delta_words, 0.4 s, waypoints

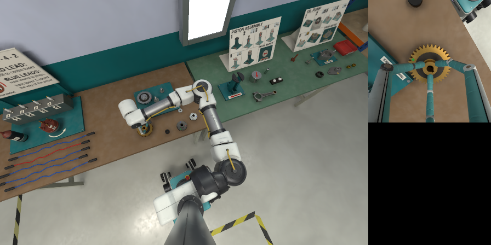R -272 915 311, 0 100 1, -75 0 -67, 29, tips 0 -19 198, 19 10 199, -17 12 199. Base. Camera 959, 0 93 36, 100 0 0

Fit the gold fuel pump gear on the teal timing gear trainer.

R right 25 up 53 away 77 cw 38 close 15t500526491i465481484m534479484 B500500500
